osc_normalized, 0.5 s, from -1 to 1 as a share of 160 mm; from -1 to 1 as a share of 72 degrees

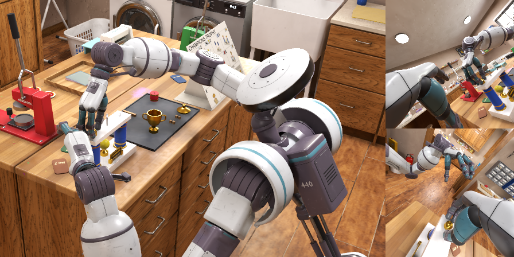R 668 238 181, 2 0 -100, -21 98 0, 31, tips 21 33 154, 34 84 154, 9 84 155. L 565 430 223, 69 -31 -66, -60 28 -75, 119, tips 21 14 152, 30 -130 154, 6 -130 154. Base. Camera -404 1302 1081, 47 -73 -51, -81 -58 8

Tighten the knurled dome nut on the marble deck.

[0.003, -0.001, -0.013, 0.003, 0.001, 0.478, 0.68, -0.001, 0.038, 0.000, 0.000, -0.043, 0.000, 0.000, -0.031, 0.000, 0.000, 0.000, 0.000, 0.000, 0.000, 0.000, -1.00, 0.000, 0.000, 0.000, 0.000, 0.000, 0.000, 0.000, 0.000, 0.000, 0.000, 0.000, 0.000]
